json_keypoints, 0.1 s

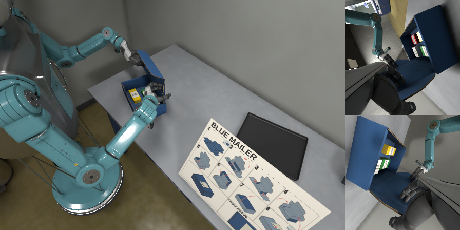R 547 -120 952, 90 26 -35, -28 96 0, 49, tips 15 15 124, 21 78 126, 4 79 125. L 551 137 954, 87 -35 -35, 38 93 0, 49, tips 15 -15 124, 21 -78 125, 4 -80 125. Base. Camera 287 -735 1622, 28 55 -79, 90 -43 1
{"right": {"points": [439.2, -151.0, 993.8, 557.0, -152.8, 952.4, 537.8, -86.6, 952.3], "thumb": [15.1, 14.6, 124.1], "index": [21.0, 78.3, 125.7], "middle": [4.1, 78.7, 125.0]}, "left": {"points": [446.7, 179.3, 995.6, 563.9, 169.3, 953.7, 537.9, 105.1, 953.6], "thumb": [15.0, -14.6, 124.1], "index": [20.7, -78.0, 125.2], "middle": [4.1, -79.6, 125.5]}, "base": [0.0, 0.0, 0.000]}

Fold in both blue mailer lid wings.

{"right": {"points": [429.5, -128.9, 993.8, 545.2, -149.7, 952.5, 537.6, -83.1, 952.3], "thumb": [15.5, 15.3, 124.4], "middle": [4.0, 77.9, 125.0]}, "left": {"points": [436.0, 159.4, 995.1, 553.4, 167.3, 953.8, 538.4, 101.4, 953.8], "thumb": [15.1, -15.4, 124.5], "index": [20.7, -78.2, 125.2], "middle": [3.7, -77.5, 125.3]}, "base": [0.0, -0.2, 0.000]}
